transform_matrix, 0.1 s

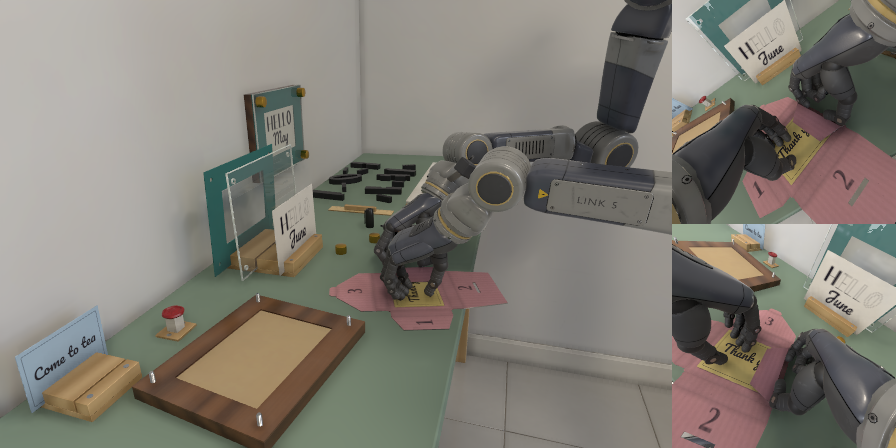R 431 54 827, -13 30 -94, 93 36 -1, 18, tips 17 24 106, 17 70 107, 6 43 75, -10 40 66, -21 39 59. L 398 130 839, 0 -17 -99, -100 6 -2, 21, tips 15 -29 124, 21 -64 126, 4 -65 125, -12 -66 122, -28 -67 110. Base. Camera 257 795 1201, 36 -86 -35, -93 -37 -4
right matrix: -0.340 0.932 -0.127 0.431 0.881 0.363 0.302 0.054 0.327 -0.009 -0.945 0.827; gripper: 0.018; thumb: 0.017 0.024 0.106; index: 0.017 0.070 0.107; middle: 0.006 0.043 0.075; ring: -0.010 0.040 0.066; little: -0.021 0.039 0.059
left matrix: -0.065 -0.998 0.004 0.398 -0.983 0.063 -0.172 0.130 0.171 -0.015 -0.985 0.839; gripper: 0.021; thumb: 0.015 -0.029 0.124; index: 0.021 -0.064 0.126; middle: 0.004 -0.065 0.125; ring: -0.012 -0.066 0.122; little: -0.028 -0.067 0.110
base: 0.000 0.000 0.000

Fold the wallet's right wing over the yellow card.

right matrix: -0.338 0.931 -0.135 0.429 0.876 0.364 0.317 0.058 0.344 -0.012 -0.939 0.820; index: 0.017 0.071 0.109
left matrix: -0.065 -0.998 -0.011 0.397 -0.982 0.066 -0.176 0.128 0.176 -0.001 -0.984 0.833; gripper: 0.027; thumb: 0.015 -0.028 0.124; middle: 0.004 -0.077 0.129
